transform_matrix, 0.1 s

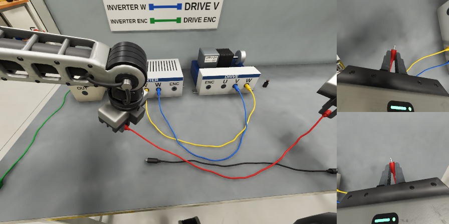R 318 -563 80, 13 -32 -94, -92 -40 1, 13. L 385 63 81, 22 26 -94, 76 -65 0, 13. Base. Head -11 46. Camera 119 -16 390, 68 -13 -72, -19 -98 0
right matrix: 0.377 -0.917 0.129 0.318 -0.859 -0.398 -0.321 -0.563 0.346 0.010 -0.938 0.080; gripper: 0.013
left matrix: 0.609 0.762 0.221 0.385 0.717 -0.647 0.259 0.063 0.341 0.000 -0.940 0.081; gripper: 0.013
base: 0.000 0.000 0.000
head: -0.191 0.802

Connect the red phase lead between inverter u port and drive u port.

right matrix: 0.512 -0.839 0.187 0.355 -0.788 -0.545 -0.287 -0.533 0.343 0.000 -0.939 0.080; gripper: 0.000
left matrix: 0.712 0.652 0.259 0.418 0.613 -0.758 0.223 0.064 0.341 0.000 -0.940 0.080; gripper: 0.000
